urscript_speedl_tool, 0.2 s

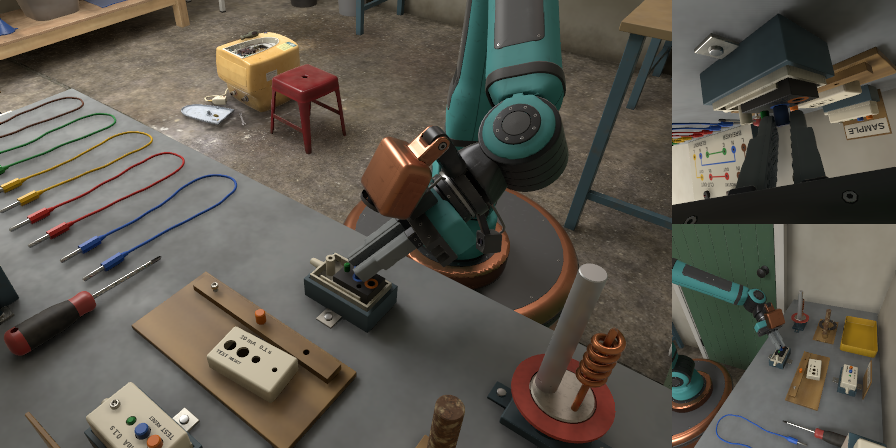R 25 430 441, -79 56 -25, 31 1 -95, 12. Camera 497, -1 64 77, 100 1 0

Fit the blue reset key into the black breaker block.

speedl(in_tool([0.000, 0.000, 0.000, 0.00, 0.00, 0.00]), a=5)
rq_move(196)
